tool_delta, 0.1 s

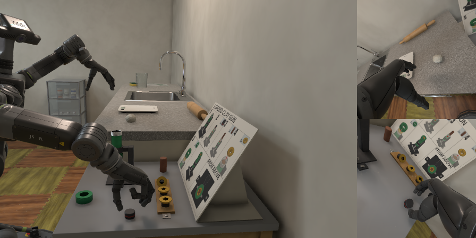R -115 393 657, 0 100 0, 88 0 48, 49, tips 15 15 124, 24 79 126, 7 79 125, -10 41 66, -21 39 60. L -369 155 1266, 0 100 0, -88 0 -48, 96, tips 15 12 123, 21 -106 124, 4 -106 125, -13 -107 122, -28 -104 102. Camera 437, 1 23 97, 100 -3 0

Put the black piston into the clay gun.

R500500506500500500495t500505500i500495500m500495500r500500500l500500500 L500500500500500500500
